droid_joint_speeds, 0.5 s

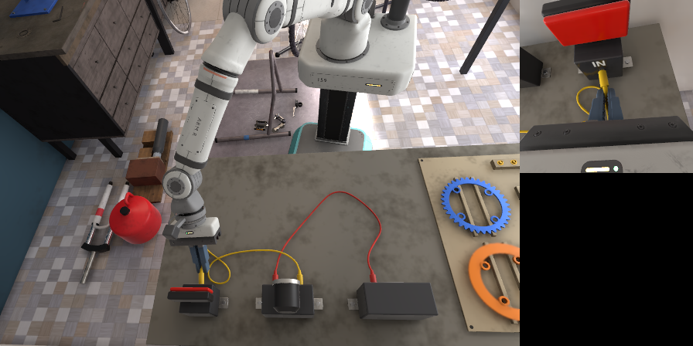R joints 24 61 72 -115 -31 -90, 813 -216 918, 62 22 -75, 24 -97 -9, 5. Torso joints 585. Camera 924 51 1635, -47 -24 -85, -27 96 -12

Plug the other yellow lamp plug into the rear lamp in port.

[0.01, -0.02, 0.03, 0.02, 0.00, -0.03, 1.00, 0.000]
